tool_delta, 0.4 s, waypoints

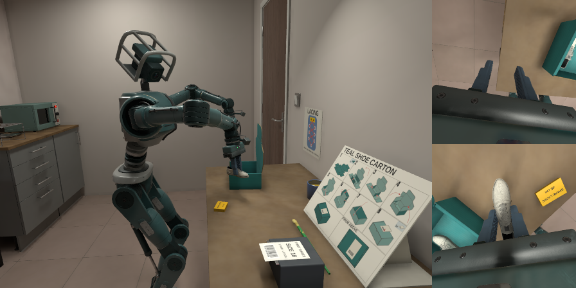R 85 379 1133, 14 98 -11, -59 0 -80, 24. L 94 323 1612, 13 99 -1, -5 0 -100, 40. Base. Camera 507, -1 22 98, 100 3 0

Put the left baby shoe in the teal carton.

R457378498510500445476 L500500501500500500500
